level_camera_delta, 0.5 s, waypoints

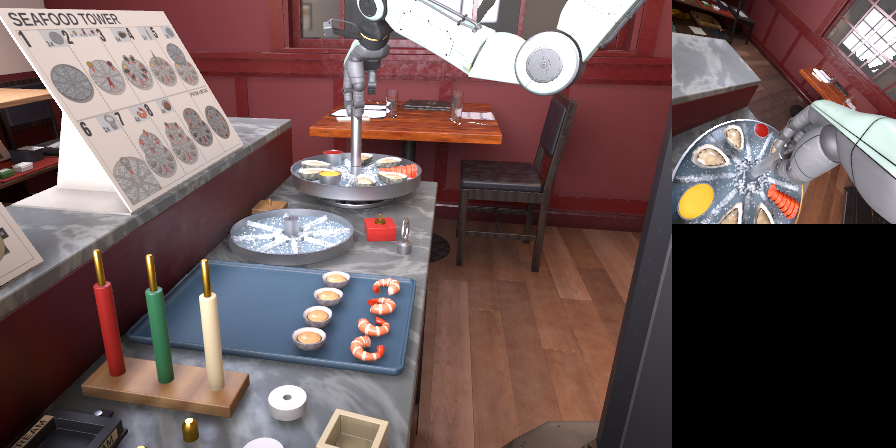R 46 194 1222, -1 100 0, -13 0 99, 16, tips 19 39 149, 31 74 150, 8 75 150, -13 51 67. Base. Camera 404, 0 36 93, 100 0 0

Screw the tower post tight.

R498500502499585499485t503515495i498495498m501495497r500501500
